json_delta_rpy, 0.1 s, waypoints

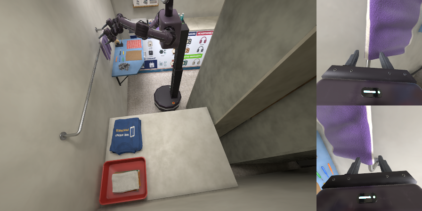R 707 -95 596, 88 0 -47, 47 0 88, 54. L 710 89 594, 88 0 -47, -47 0 -88, 62. Base. Camera 298 1266 1212, -5 -52 -85, -99 12 -2

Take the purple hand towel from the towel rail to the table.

{"right": {"position": {"x": 8.2, "y": -0.2, "z": -3.0}, "rotation": {"roll": 0.0, "pitch": -0.2, "yaw": 0.0}, "grip": 0.44}, "left": {"position": {"x": 9.3, "y": 0.2, "z": -5.0}, "rotation": {"roll": 0.0, "pitch": -0.1, "yaw": 0.0}}, "base": {"forward": -0.4, "left": 0.0, "turn_left": 0.0}}
